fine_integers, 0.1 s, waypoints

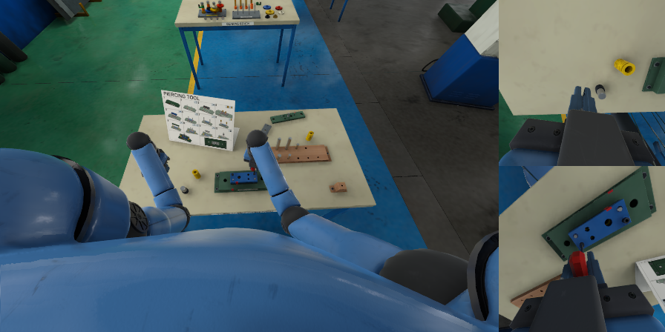R 478 46 144, 0 0 -100, 15 99 0, 21. L 395 479 145, 0 0 -100, -2 -100 0, 5. Base. Camera 94 11 875, 46 8 -88, 16 -99 0
47767,4628,14356,2377,31310,-11,2140,39494,47923,14500,-31409,252,32,506,0,0,0

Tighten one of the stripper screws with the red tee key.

47739,4601,14031,2583,31263,-14,845,39503,47936,14512,-31408,343,10,753,10,14,-4
